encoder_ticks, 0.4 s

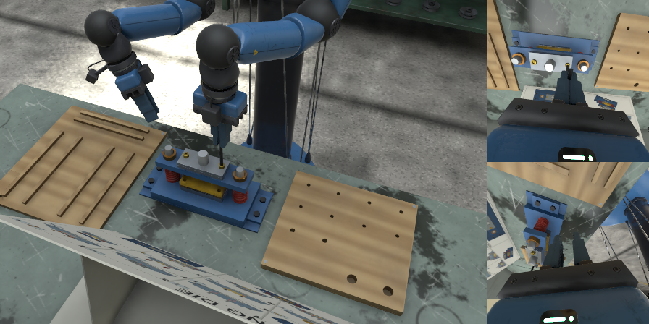R joints 26 -3 114 25 -112 -122, 404 -277 127, 13 38 -92, -95 -22 -23, 22. L joints -34 32 80 0 -112 17, 524 -81 192, 0 0 -100, 29 96 0, 5. Torso joints 825. Base. Camera 1143 49 842, -65 -9 -75, -14 99 1
2347,2013,3343,2334,779,657,22,1664,2415,2953,2049,777,2237,5,825,0,0,2048

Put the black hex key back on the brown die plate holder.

2347,2012,3343,2334,778,658,22,1666,2413,2957,2050,776,2081,0,825,0,0,2048
